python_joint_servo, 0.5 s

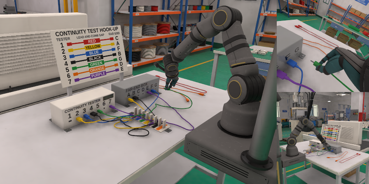R joints 26 27 20 114 106 -44 -30, 502 -159 69, 36 1 -93, -7 -100 -4, 2, tips 15 29 105, 14 49 106, 6 38 52. Torso joints 513. Base. Camera -200 846 525, 63 -69 -37, -73 -68 3
arm.servo_j([0.456, 0.468, 0.351, 1.983, 1.853, -0.761, -0.528])
arm.gripper.move(0.002)
arm.move_thumb(0.015, 0.029, 0.105)
arm.move_index(0.014, 0.049, 0.106)
arm.move_middle(0.006, 0.038, 0.052)
torso.move(0.513)
base.move(0.000, 0.000, 0.000)

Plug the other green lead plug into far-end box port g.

arm.gripper.move(0.000)
arm.move_thumb(0.016, 0.040, 0.101)
arm.move_index(0.015, 0.038, 0.102)
base.move(0.006, -0.017, 0.002)
